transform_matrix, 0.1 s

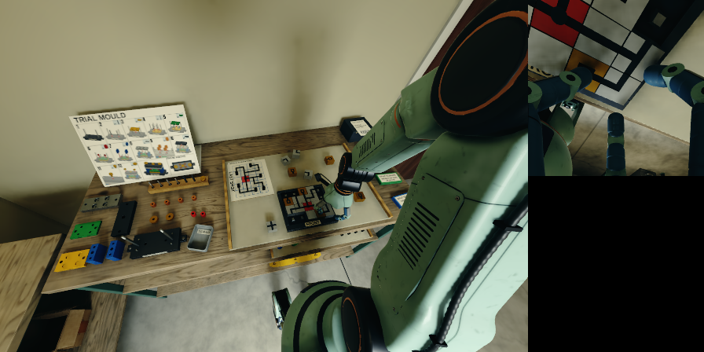R 297 -100 60, 0 -1 -100, 0 -100 1, 55, tips 0 -33 147, 32 18 146, -31 18 147. Base. Camera 44 197 682, 58 -11 -80, -18 -98 0
matrix: 1.000 0.004 -0.004 0.297 0.004 -1.000 -0.005 -0.100 -0.004 0.005 -1.000 0.060; gripper: 0.055; thumb: 0.000 -0.033 0.147; index: 0.032 0.018 0.146; middle: -0.031 0.018 0.147
base: 0.000 0.000 0.000

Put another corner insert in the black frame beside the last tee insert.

matrix: 1.000 0.004 -0.005 0.297 0.004 -1.000 -0.005 -0.100 -0.005 0.005 -1.000 0.062; gripper: 0.057; thumb: 0.000 -0.035 0.147; index: 0.035 0.020 0.147
